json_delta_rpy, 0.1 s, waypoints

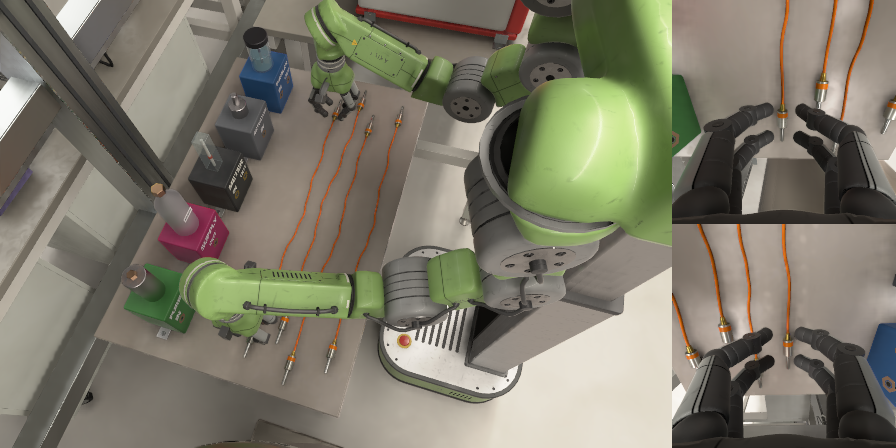R 450 -231 54, 0 1 -100, 100 0 0, 24, tips 18 -20 147, 18 20 146, -18 19 146, -18 -20 147. L 454 319 53, 0 0 -100, -100 0 0, 24, tips 18 20 147, 18 -20 147, -18 -20 147, -18 20 147. Base. Camera 181 453 962, 18 -39 -90, -95 -30 -6

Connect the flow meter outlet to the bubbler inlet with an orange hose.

{"right": {"position": {"x": -0.6, "y": -2.8, "z": -6.3}, "rotation": {"roll": -0.5, "pitch": 0.1, "yaw": -0.3}, "thumb": {"thumb_x": 0.0, "thumb_y": -0.4, "thumb_z": -0.8}, "index": {"index_x": 0.0, "index_y": 0.4, "index_z": -0.3}, "middle": {"middle_x": 0.0, "middle_y": 0.3, "middle_z": 0.1}, "ring": {"ring_x": 0.0, "ring_y": 0.2, "ring_z": -0.1}}, "left": {"position": {"x": -0.4, "y": 1.1, "z": -5.6}, "rotation": {"roll": 0.0, "pitch": 0.2, "yaw": 0.0}, "thumb": {"thumb_x": 0.0, "thumb_y": 0.4, "thumb_z": 0.7}, "index": {"index_x": 0.0, "index_y": -0.5, "index_z": 0.2}, "middle": {"middle_x": 0.0, "middle_y": -0.5, "middle_z": 0.2}, "ring": {"ring_x": 0.0, "ring_y": 0.5, "ring_z": 0.3}}, "base": {"forward": 0.3, "left": 0.2, "turn_left": 0.0}}
